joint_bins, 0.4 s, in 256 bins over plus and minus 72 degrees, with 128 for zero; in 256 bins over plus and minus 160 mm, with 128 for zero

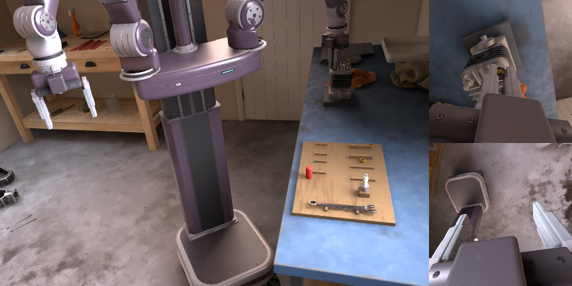R joints 42 9 9 117 0 45 -42, 301 -405 365, 0 0 -100, 0 -100 0, 94. L joints 97 43 18 94 1 26 -168, 9 597 173, 0 0 -100, -94 -35 0, 12. Torso joints 857. Base. Camera 1156 -324 706, -82 26 -51, 37 92 -13

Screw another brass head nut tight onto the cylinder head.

128 128 128 128 128 128 128 255 128 128 128 128 128 128 150 60 128 128 128 128
